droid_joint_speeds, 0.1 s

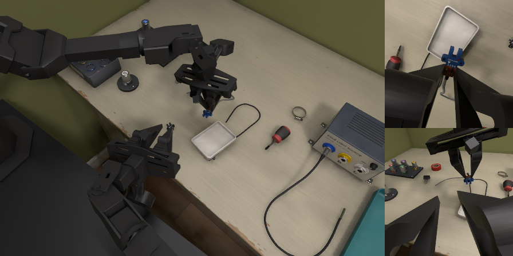R joints 82 37 75 -75 67 -87, 315 62 178, 92 15 -36, 24 -95 21, 24. L joints 45 44 47 8 77 45, 462 33 128, 5 -24 -97, -2 97 -24, 12. Camera 117 -149 664, 42 29 -86, 57 -82 0

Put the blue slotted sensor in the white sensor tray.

[0.08, -0.17, 0.09, 0.22, -0.04, -0.02, 0.63, 0.33, 0.54, -0.51, -0.42, 0.28, 0.05, 0.97]
